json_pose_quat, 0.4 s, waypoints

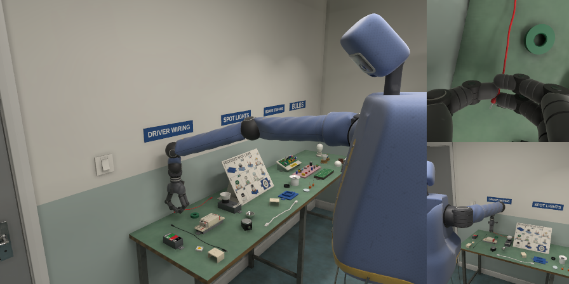R 988 -338 855, 0 0 -100, -100 2 0, 0, tips 0 -11 159, 15 3 159, -15 9 160. Base. Camera 170 916 1584, 41 -88 -22, -91 -42 -2
{"arm": {"position": [0.988, -0.338, 0.855], "rotation": [0.000, -0.701, 0.713, -0.001], "gripper": 0.000, "thumb": [0.000, -0.011, 0.159], "index": [0.015, 0.003, 0.159], "middle": [-0.015, 0.009, 0.160]}, "base": [0.000, 0.000, 0.000]}

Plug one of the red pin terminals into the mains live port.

{"arm": {"position": [0.988, -0.325, 0.989], "rotation": [0.001, -0.701, 0.713, -0.002], "thumb": [0.000, -0.007, 0.156], "index": [0.015, 0.001, 0.158], "middle": [-0.015, 0.004, 0.158]}}
